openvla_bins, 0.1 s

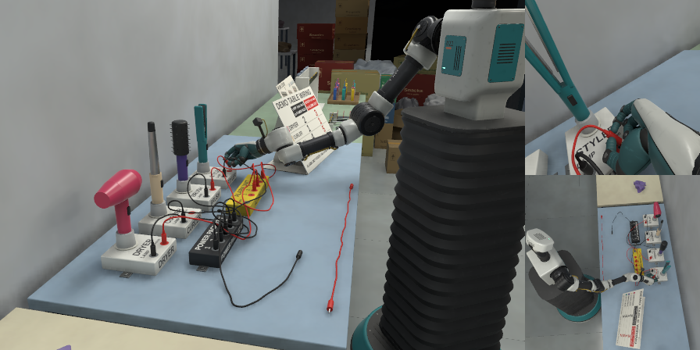R -131 -36 1616, -71 69 -14, -47 -31 83, 1, tips 18 35 106, 20 57 108, 6 45 62, -10 44 55, -22 42 50. Base. Camera 1379, 0 -94 -34

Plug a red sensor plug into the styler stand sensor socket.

124 129 125 128 128 128 0 128 128 128 128 128 128 128 128 128 128 128 128 128 128 128 128 128 128
